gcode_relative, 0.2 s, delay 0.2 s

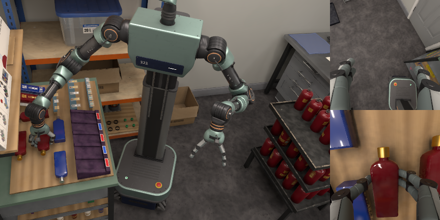R 389 -519 36, 0 0 -100, 39 -92 0, 54, tips 0 -36 146, 12 35 147, -12 35 147. L 421 309 252, 43 0 -90, 0 -100 0, 126, tips 0 75 145, 12 -74 147, -12 -74 147. Base. Camera 1253 112 1331, -71 -3 -71, -17 98 13

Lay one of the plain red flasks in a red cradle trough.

T1 G91 G1 X-0.5 Y0.5 Z14.5 A-0.2 B-0.1 C0.0 S36.9
